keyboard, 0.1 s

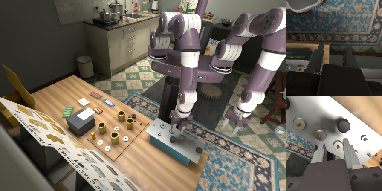R 212 607 468, 1 100 -1, -99 1 -15, 38. L 477 584 466, 0 100 1, 73 0 -69, 42. Base. Camera 746, 4 64 77, 100 -6 0

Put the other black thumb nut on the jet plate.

R> a22 f2 w18 q5 L> a26 f5 s14 q1
